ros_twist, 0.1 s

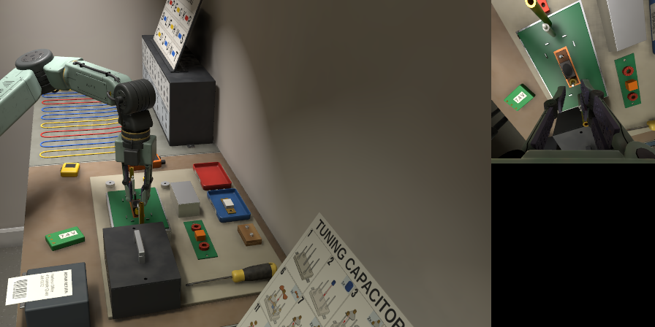R 607 1 110, 0 0 -100, 93 -37 0, 26. Base. Camera 473 -1078 750, 31 84 -45, 95 -31 7

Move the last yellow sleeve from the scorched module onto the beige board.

twist: {linear: {x: 0.004, y: 0.001, z: -0.114}, angular: {x: 0.00, y: 0.00, z: 0.00}}
gripper: {position: 0.026}
cmd_vel: {linear: {x: 0.000, y: 0.000}, angular: {z: 0.00}}
